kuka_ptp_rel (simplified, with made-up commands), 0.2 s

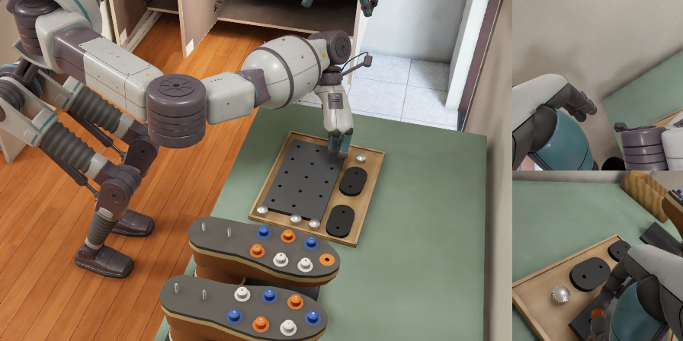R joints -52 146 83 96 63 -109 132, 812 -177 35, 1 0 -100, 30 -95 0, 3, tips 24 41 133, 27 73 135, 9 56 78. L joints 142 27 -75 100 72 -97 70, 761 -25 346, 0 0 -100, -100 0 0, 119, tips 22 14 152, 30 -130 154, 6 -130 154. Torso joints 271. Base. Camera 921 -1332 1052, -19 70 -69, 97 26 0

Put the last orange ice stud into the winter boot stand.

R: PTP_REL {A1 6.02, A2 -1.72, A3 -5.31, A4 0.61, A5 4.13, A6 3.03, A7 -0.83}
R: GRIP(0.1)
L: PTP_REL {A1 0.04, A2 -0.18, A3 -0.04, A4 -0.18, A5 -0.02, A6 -0.03, A7 -0.03}
